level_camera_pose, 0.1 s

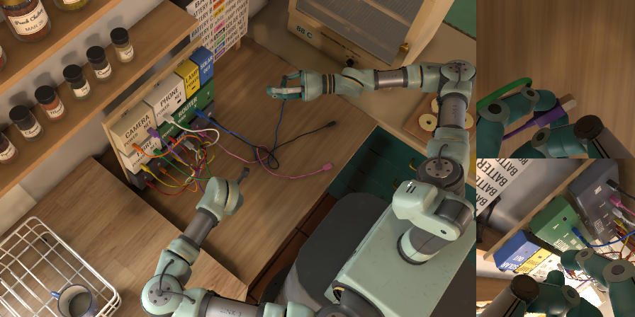R 127 1140 811, -99 12 0, 4 33 -94, 22, tips 0 28 102, 12 7 147, -12 7 147. L 5 1285 503, 9 95 29, 99 -5 -13, 18, tips 0 -28 100, 12 -2 144, -11 -2 144. Base. Camera 1333, 2 89 45, 100 -2 0
R532785453401512500504533406022t500500500i500500500m500500500 L501821376509595529599495487018t500500500i500500500m500500500 B500500500

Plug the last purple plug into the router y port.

R532785453401512500504533406021t500500498i500501500 L505821379509596525599488508003i485501493m515502492
